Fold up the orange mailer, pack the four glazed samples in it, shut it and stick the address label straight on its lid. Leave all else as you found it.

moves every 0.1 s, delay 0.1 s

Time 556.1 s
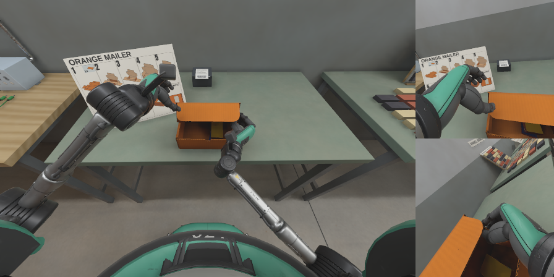C553 R529594346481508598598496519000t517539624i521552626m501551625r487549622l473547609e567605232 L474567340537582544536531412065t515493624i521413625m504414625r487413622l473411609e402581263 E500548

L523492509485519521500
L525494509485518521500
Rt498531484i498479489m504489493r502494497 L528500508487516519500e529475536
L532510506490513515500e528482526
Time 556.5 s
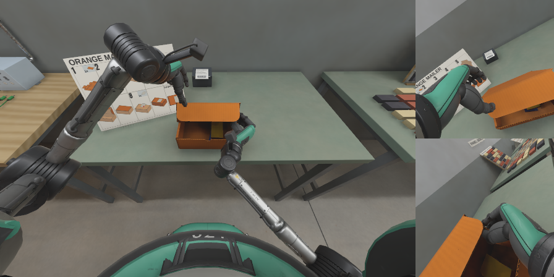C553 R529594346481508598598496519000t517539624i521552626m501551625r487549622l473547609e567605232 L484564343516597516502516401065t515493624i521413625m504414625r487413622l473411609e412571282 E500548

L528519503493509510500
Ri498481490m497490495r501495498 L517524501496505505500
L507526501
L501527501
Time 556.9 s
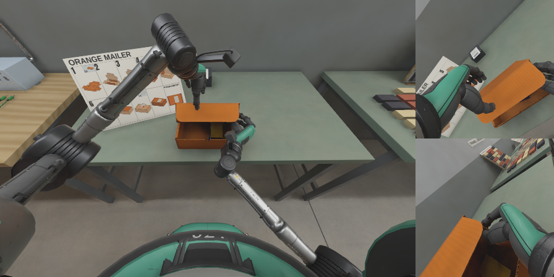C553 R529594346481508598598496519000t517538624i521550625m508551625r488549622l473547609e566605232 L495571344501600504485504401065t515493624i521413625m504414625r487413622l473411609e422567289 E500548

L500523501
L500512500
Rt500532484i497480490m498489494r501494497
hold
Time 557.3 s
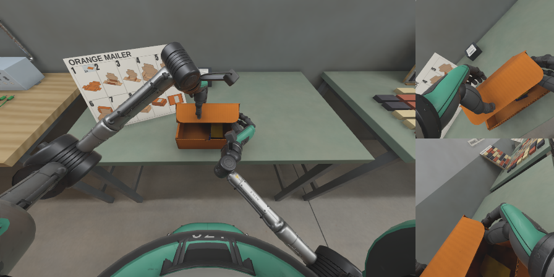C553 R529594346481508598598496519000t517538624i522551625m507551625r488549622l473547609e567605232 L495580344501600504485504401065t515493624i521413625m504414625r487413622l473411609e421571286 E500548

hold
hold
Rm500491495r502493497
L500501502t501500500
hold
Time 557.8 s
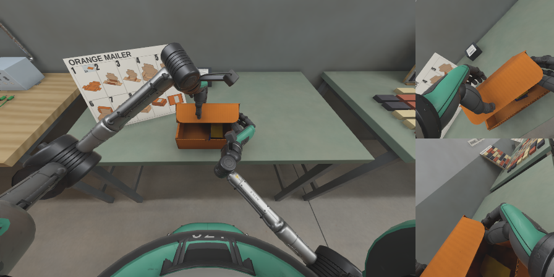C553 R529594346481508598598496519000t517538624i522551625m504550625r488549622l473547609e567605232 L495580344501600504485504401065t515493624i521413625m504414625r487413622l473411609e421571286 E500548

Rt501532484r501495497
hold
Lt500499500
R500500500500500500500
hold
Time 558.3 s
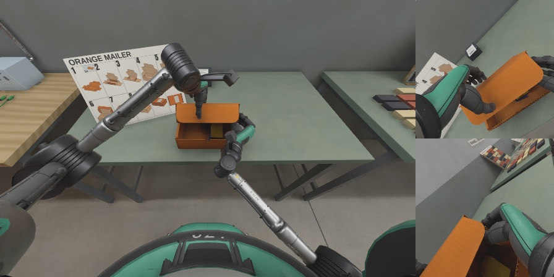C553 R529594346481508598598496519000t517538624i522551625m503550625r489549622l473547609e567605232 L495580344501600504485504401066t515494624i521413625m504414625r487413622l473411609e421571286 E500548

hold
Lt501498501
R500500500500500500500
hold
hold
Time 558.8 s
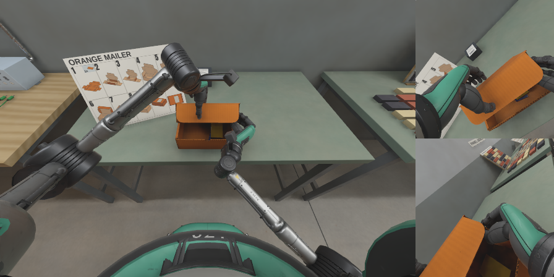C553 R529594346481508598598495519000t517538624i522551625m503550625r489549622l473547609e567605232 L495580344501600504485504401065t515493625i521413625m504414625r487413622l473411609e421571286 E500548

hold
Rt502532484m501492496r500496498
Rt500517494i498490496m501496498r500498499 Lt500499499
Rt499500500i500499500m501500500r501500500
Rt500499500i500501500m500501500r500501500l500501500
Rt500499500i501501500m499501500r500502500l500502500
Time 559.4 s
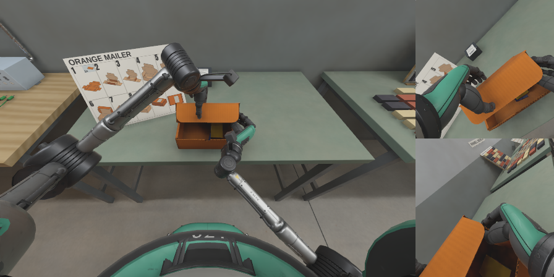C553 R529594346482508598598495519000t517536624i521552626m504551625r489550622l473547609e567605232 L495580344501600504485504401064t515493624i521413625m504414625r487413622l473411609e421571286 E500548

Rt500499500i500503500m499502500r500502500l500503500
Rt500498499m500503499r500503500l499504500
Rt499492500i500509499m500511500r500512500l499512501
Rt499487500i500516500m501520500r500518499l500518501 Lt501500500
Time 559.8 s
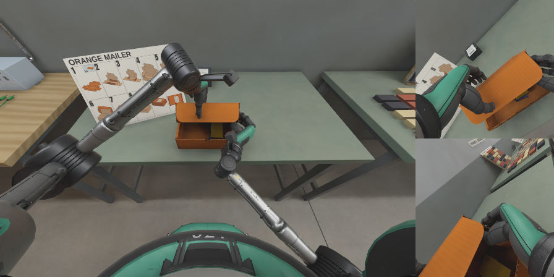C553 R529594346481508598598495519005t517535624i522555626m503555625r488553622l472551609e567605232 L495580344501600504485504401064t515493624i521413625m504414625r487413622l473411609e421571286 E500548

Rt499484501i500518500m501518500r500519499l500521501
R500499500t499483500i499518500m501515500r500515500l500521500
Rt499487500i499513500m500511500r499512500l499517499 Lt500500501
Rt499493500r499509500l500510499
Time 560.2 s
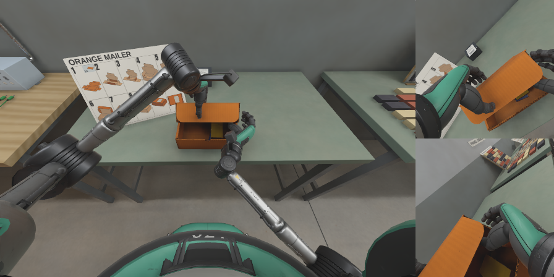C553 R529594346481508598598496519045t515516625i521576626m504576625r488575622l472577610e567605232 L495580344501600504486504401065t515493624i521413625m504414625r487413622l473411609e421571286 E500548

Rt500498500m500504500
Rl501501500
Lt500501500
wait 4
Lt500500499
R501501493499500501500
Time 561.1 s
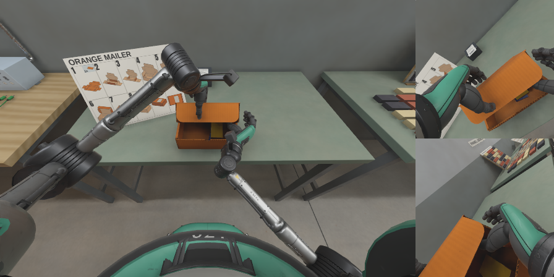C553 R529594346481508598598496519055t515512624i521581626m504582625r487582621l473584609e567605232 L495580344501600504485504401065t515494625i521413625m504414625r487413622l473411609e421571286 E500548

R503502481
R507502472
R511501470
R518499473
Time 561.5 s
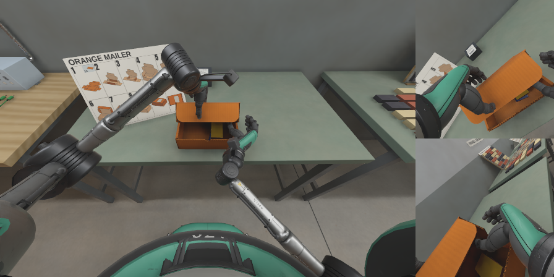C553 R531595338481509598598497519055t515512624i521581626m504582625r487582621l473584609e570604226 L495580344501600504486504401065t515494624i521413625m504414625r487413622l473411609e421571286 E500548

R528499478
R534497484e533487482
R534495488e533485486 L501502499t499499501
R531493493 L503505497502501500500
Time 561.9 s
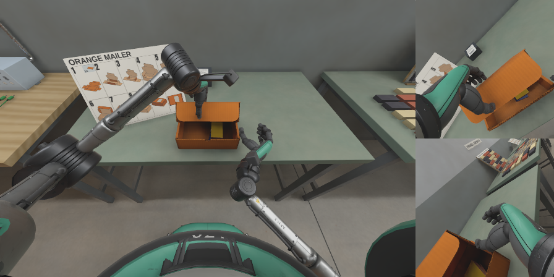C553 R541594329481509598598497520055t515512624i521581626m504582625r487582621l473584609e581600216 L495580344501600504486504401065t515494624i521413625m504414625r487413622l473411609e421571286 E500548

R529491498 L505509495504500500500
R525489501 L504512495504500500500
R521488502 L503514495504500499500t501499500
R518488502 L502514496504500499500t501500500r500502500l500501500
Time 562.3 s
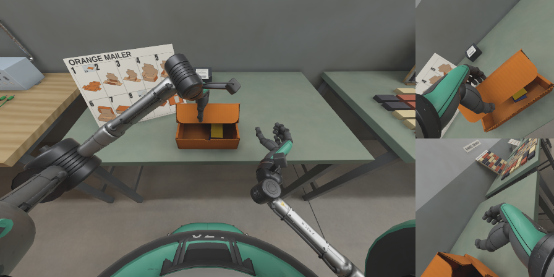C553 R554591327481509598598497520055t515512624i521581626m504582625r487582621l473584609e591594212 L497583343501600508485508401066t514494625i521412625m504413625r487413622l473411609e420573285 E500548

R516489502 L501514496504500500500t502495500i500504500m500502500r500506500l500506500
R512491502 L501514497504500500500t502493500i500505500
R508494502 L500515496506500499500
R504497501 L499515496507500499500t500495500
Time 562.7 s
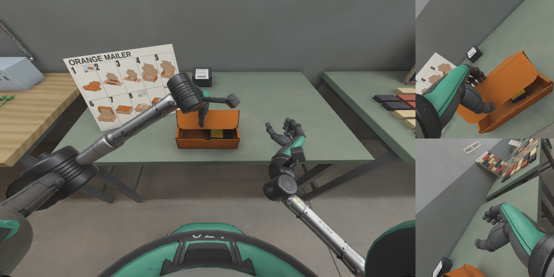C553 R560586328481509598598497519055t515512624i521581626m504582625r487582621l473584609e596591212 L497588341502599515486515402064t515493625i520414625m504415625r487417622l473416609e418576281 E500548

L499515497507500499500i501501500
Re503498502 L499514498507500499500t499499500i501500500
L500514498506500499500t499500500i500499501m500499501
L500513498502500500500t498501500
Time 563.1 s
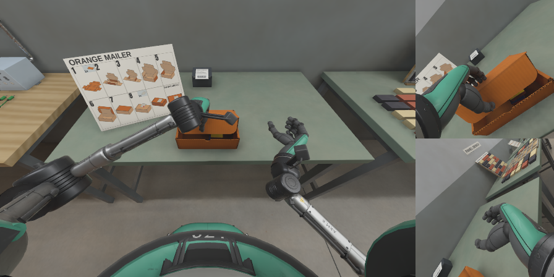C553 R561585328481509598598497519055t515512624i521581626m504582625r487582621l473584609e597591212 L497593340505596526486527405062t515492625i521415625m504415625r487418622l473417609e414579276 E500548

L500512499495500501500t499501500
L500512499488500502500
L500510498484500503500t500497500m500501500
L500508495483500503500t501495500i500502500m500502500
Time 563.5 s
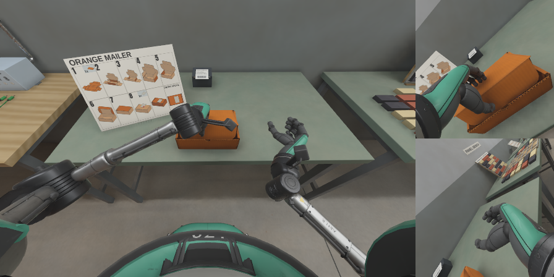C553 R561585328481509598598497519055t515512624i521581626m504582625r487582621l473584609e597590212 L498597339504597522486522404066t514494625i521414626m504413626r487418622l473417609e415580276 E500548

L500506491485500502500t501500500i500499500m499500500r500494500l500494500
L500505488488500501500m500501500e504498506
L500504485489500501500e503498504
L499503488491500502500
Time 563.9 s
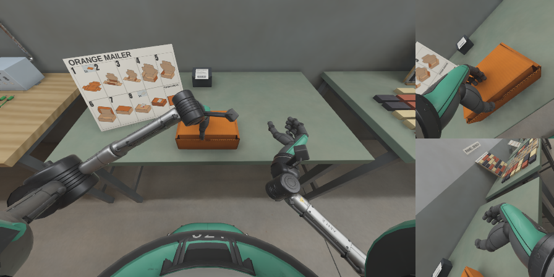C553 R561585328481509598598497519055t515512624i521581626m504582625r487582621l473584609e597590212 L498600335501600501485501401065t515492625i521413626m504411626r487414622l473411609e418579278 E500548

L500501494m500503500
hold
hold
hold
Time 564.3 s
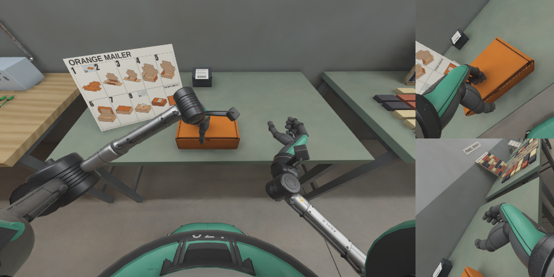C553 R561585328481509598598497519055t515512624i521581626m504582625r487582621l473584609e597590212 L497601332499600494485494401066t515493625i521412626m504413625r487413622l473410609e419579279 E500548

Li501501500
Li501502499
L500502500m500501499
L500503500
L500503500i500499500m500501500
L500503500
L500503500i499499501m500499501
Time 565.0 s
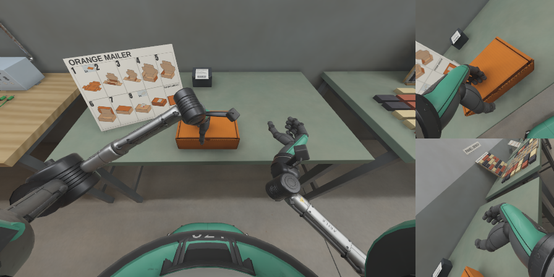C553 R561585328481509598598497519055t515512624i521581626m504582625r487582621l473584609e597590212 L497601332499600494485494401064t515493625i521414625m504414625r487413622l473410609e419579279 E500548

L500503500
L500503500
Li500499500
hold
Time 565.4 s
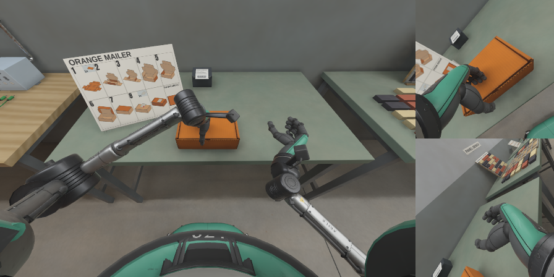C553 R561585328481509598598497519055t515512624i521581626m504582625r487582621l473584609e597590212 L498602331499600494485494401065t515493625i521414626m504414625r487413622l473410609e419579278 E500548

L499502501m500499500
Li500498500
Li500498500
R499500502500498498500t500503500i500497500m500497500r500497500l500497500 L499500500t500498500i500502500m500502500r500503500l500501500
R493497510499491491500t500509500i500492500m500492500r500492500l500492500 L498489501t500496500i500504500m500505500r500505500l500504500
R487495518498483483500t500504500i500498500m500499500r500494500l500494500 L496478501499501500500t500496500
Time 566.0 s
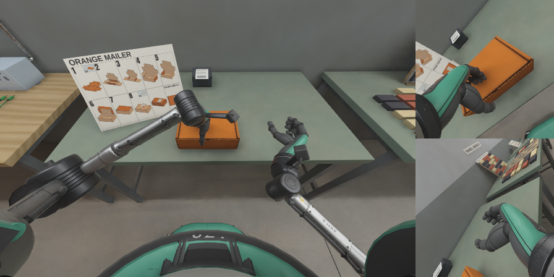C553 R561585328480509598598496520054t515512624i521581626m504581625r487582621l473583609e598590212 L497602331499600494485494401065t515493625i521414626m504414625r487413622l473411609e419579278 E500548

R484493521498479479500t501515498i500493499m500497500r500494500l500495500 L490475500500507499500t500496500i500504500m500505500r500505500l499504500
R483493521498478479500t500502500i500495500m500496500l500497500 L481480498500514499500t500496500i500505500m500505500r500505500l499505500
R481493521498478479500t500503500i500495500m500495500r500497500l500497500e528473526 L474485496501519499500t500496500i500505500m500505500r500505500l500505500
R480493522498479478500t499497501i500499500m500498500r500498500e525473529 L471490496501522499500t500496500i500505500m500505500r500505500l500504500
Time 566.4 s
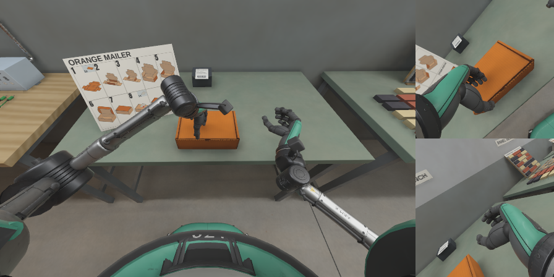C553 R554583336458520588584472546035t516524624i521573625m504576625r487574621l473576609e608582220 L493593331499600494475494403054t515488625i521419626m504420625r487420622l472417609e414576278 E500548

R479494524499480477500t500512498i500494499m500498500e519477531 L470493496500524499500t500496500i500505500m500505500r500505500l500505500
R477495526499482475500t500501500i501500500 L469494496500525499500t500496500i500505500m500505500r500505500l500505500
R474497529500486473500t500498500i500501500 L468494496501526499500t500496500i500506500m500505500r500505500l500505500
R471499531502490472500 L466494496501527499500t500495500i500506500m500505500r500505500l500505500
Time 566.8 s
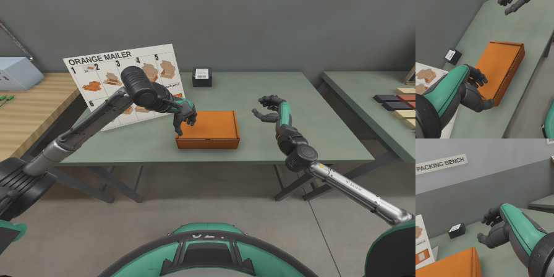C553 R545582346444539573553449568027t515528624i521568625m504572625r488572621l473574609e616574233 L480590329498600495443495418042t515483625i521426626m504427625r487426622l472423609e399571271 E500548

R468503533504495471500 L464495496500528498500t500495500i500506500m500505500r500505500l500505500
R466506534506499470500 L464495496500528498500t500495500i500506500m500505500r500505500l500505500
R465508535508502470500e468513544 L465495496500528499500t500495500i500506500m500505500r500505500l500505500
R464509535508503471500e464511542 L465495496500528499500t500495500i500506500m500505500r500505500l500505500
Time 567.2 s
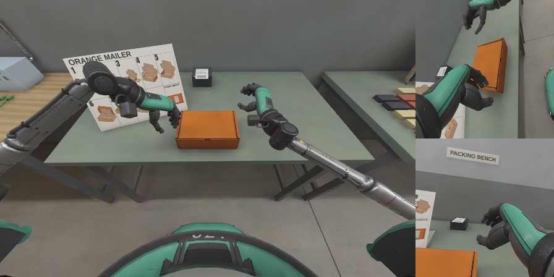C553 R533584360459556572522430568034t515522624i521571625m504572625r488572621l473574609e609577251 L466587328499600498415498448030t515478625i521433626m504433625r487432622l473430609e388564262 E500548

R464509534509504471500e460510540 L465495496500529499500t500495500i500506500m500505500r500505500l500505500
R466509531509504473500e461507535 L467495496500527499500t500494500i500506500m500505500r500505500l500505500
R478505520506503483500 L479497497500517499500t500494500i500506500m500505500r500505500l500505500
R491501507502501493500 Lt500494500i500506500m500505500r500505500l500505500
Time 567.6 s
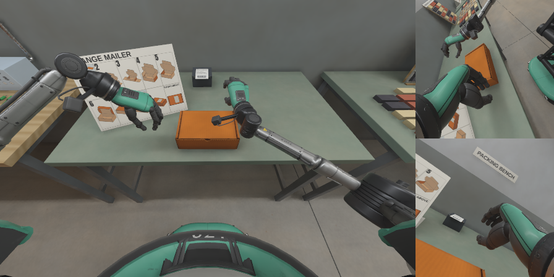C553 R519588375487558580493419558034t515522624i521571625m504572625r488572621l473574609e593581268 L451585326500600500401500486017t515472625i521441626m504439625r487439622l473436609e384560259 E500548

L500500499t500494500i500507500m500505500r500505500l500505500
Lt500494500m500505500r500505500l500505500
Lt500494500m500505500r500506500l500505500
Lt500494500m500504500l500505500
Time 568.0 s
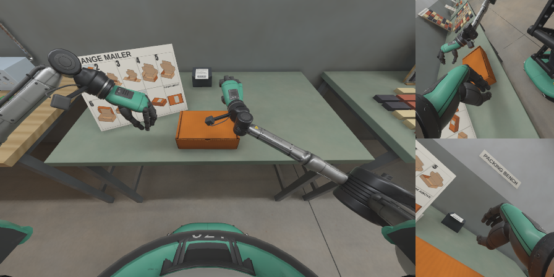C553 R517589377491557581488418556034t515522624i521571625m504572625r488572621l473574609e590581270 L449585326500600500400500492003t516464625i521448626m504446626r487445622l472442609e384560259 E500548

L499501500t499494500
R500501501 Lt500490497i500505498m500503499
Lt501486494i499508497m500504498
R500500500 Lt502483493i499510496m500505498
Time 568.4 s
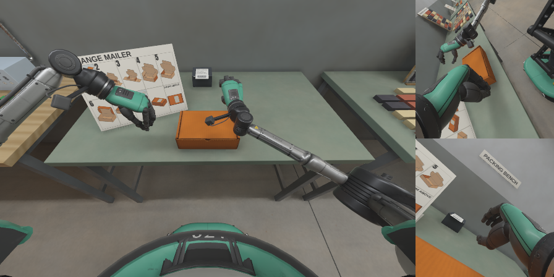C553 R517589377491557581488418556034t515522624i521571625m504572625r488572621l473574609e590581270 L449585326500600500400500492000t515459625i521449626m504450625r487449622l473447609e384560258 E500548

Lt504474487i498515493m501507496
Lt504472486i499518492m501507496
Lt504475487i500517492m501506496
Lt505473486i503519492m500507496
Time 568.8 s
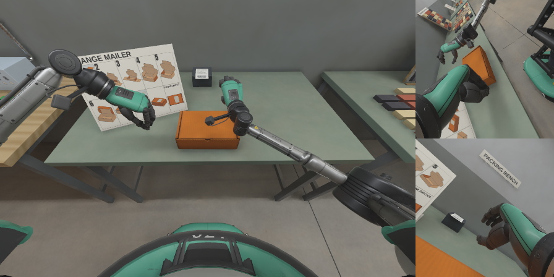C553 R517589377491557581488418556034t515522624i521571625m504572625r488572621l473574609e590581270 L449585326500600500400500492000t513456623i517448626m504451625r487449622l473447609e384560258 E500548

hold
Lt506471483i499520490
Lt505474486i500519491 B504500501
Lt506474486 B511501503
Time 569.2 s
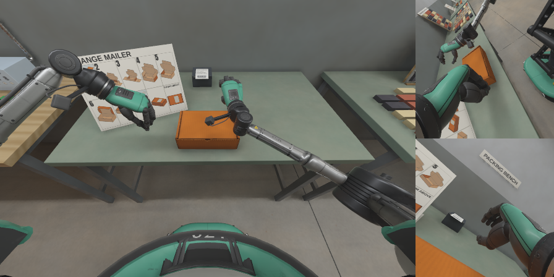C553 R517589377491557581488418556034t515522624i521571625m504572625r488572621l473574609e590581270 L449585326500600500400500492000t513453622i521448626m503452624r487449622l473447609e384560259 E500548

Lt506472484i498520490m502507496 B518501506
L499502503 B523501508
B529501510
B534502511
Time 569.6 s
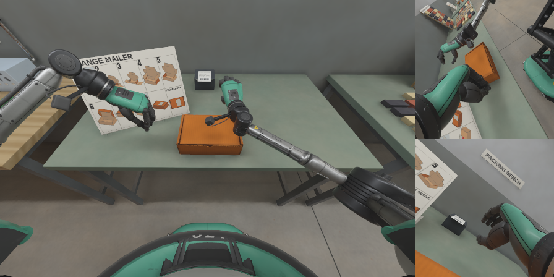C553 R517589377491557581488418556034t515522624i521571625m504572625r488572621l473574609e590581268 L449585326500600500400500492000t514453622i522449626m503452624r487449622l473447609e384560257 E500548

Lt505473485 B536502512
B538502512
Lt505477488i497517492m501506497 B539502512
Lt504478489 B538503512
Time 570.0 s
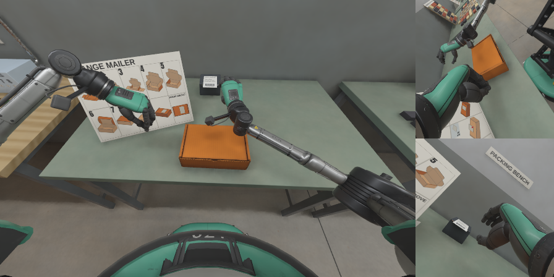C553 R517589378491557581488418556034t515522624i521571625m504572625r488572621l473574609e590581268 L449585326500600500400500492000t514452622i522449626m504451624r487449622l473447609e384560257 E500548

Lt504479489i497516493 B536503512
Lt504481490i495514494m501506497 B533502511
Li497515493 B528501509
Lt505482491 B521501507
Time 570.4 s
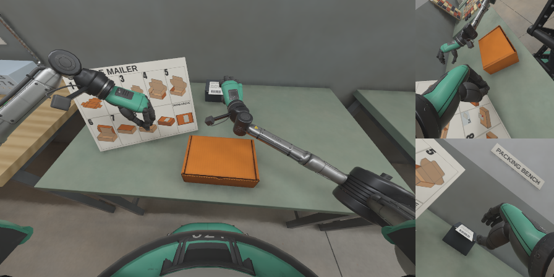C553 R517589377491558581488418557034t515522624i521571625m504572625r488572621l473574609e591581268 L449585325500600499400500492000t512452622i516446626m503451625r487449622l473447609e384560257 E500548

B515501505
Lt506479489i503520492 B508500503
Lt506478488m501507496
Li500520491
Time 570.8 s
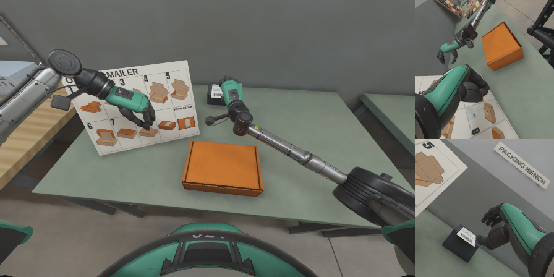C553 R517589377491558581488418557034t515522624i521571625m504572625r488572621l473574609e590581269 L449585325500600499400500492000t514451622i521448626m504451625r487449622l473447609e384560258 E500548

Lt505477487i497519491m501508496
Lt505476486m501508495
hold
hold
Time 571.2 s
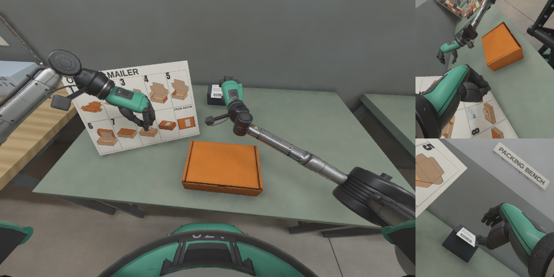C553 R517589377491557581488418556034t515522624i521571625m504572625r488572621l473574609e590581270 L449585326500600500400500492000t513450621i521450625m503451625r487449622l473447609e384560258 E500548

Li498518491m502508496
hold
hold
hold
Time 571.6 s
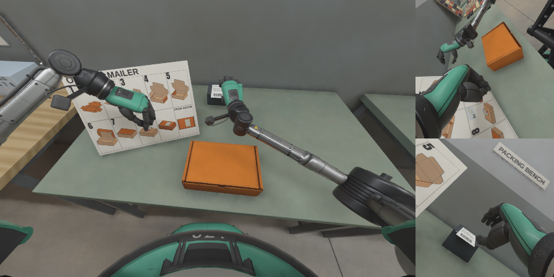C553 R517589377491557581488418556034t515522624i521571625m504572625r488572621l473574609e590581270 L449585326500600500400500492000t513449621i522451625m502451625r487449622l473447609e384560258 E500548

hold
Re504493505
Re508484511
Re509478514
Re508477514
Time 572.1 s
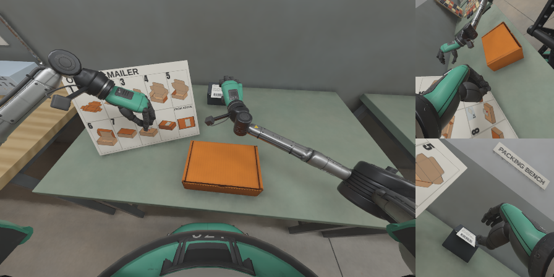C553 R517589377491557581488418556034t515522624i521571625m504572625r488572621l473574609e592578272 L449585326500600500400500492000t513449621i522451625m502451625r487449622l473447609e384560258 E500548

R499500500e507477514
Re505480512
R500499500
hold
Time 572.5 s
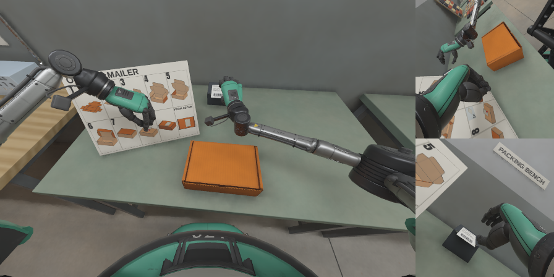C553 R517589378491557582488418556034t515522624i521571625m504572625r488572621l473574609e595569278 L449585326500600500400500492000t513449621i522451625m502451625r487449622l473447609e384560258 E500548

R500500499
hold
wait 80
R497507511
R493513521500499500500
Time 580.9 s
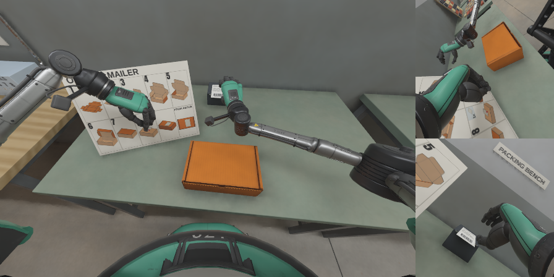C553 R517589378491557581488418556034t515522624i521571625m504572625r488572621l473574609e595568278 L449585326500600500400500492000t513449621i522451625m502451625r487449622l473447609e384560258 E500548

R492516522e482503510
R494517518e484503508
R497519512e487505504
R499520507
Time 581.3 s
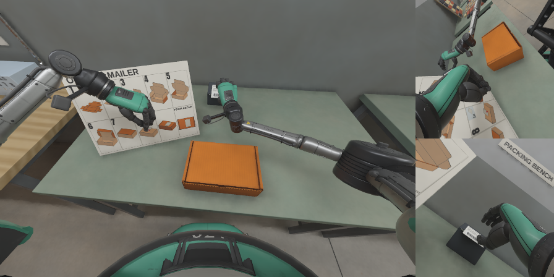C553 R514597387490558581488418556034t515522624i521571625m504572625r488572621l473574609e588570281 L449585326500600500400500492000t513449621i522451625m502451625r487449622l473447609e384560258 E500548

R500517505
R500513504
R501509507
R501507510
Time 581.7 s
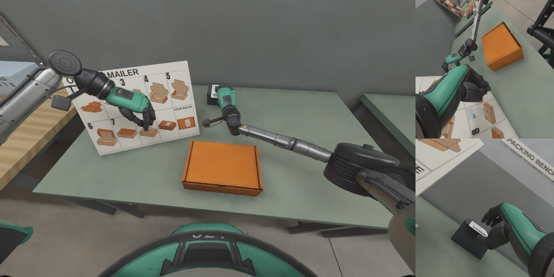C553 R514604389490558581487418556034t515522624i521571625m504572625r488572621l473574609e584572282 L449585326500600500400500492000t513449621i522451625m502451625r487449622l473447609e384560258 E500548

R501505511
R501503510
R501501506
R500500502
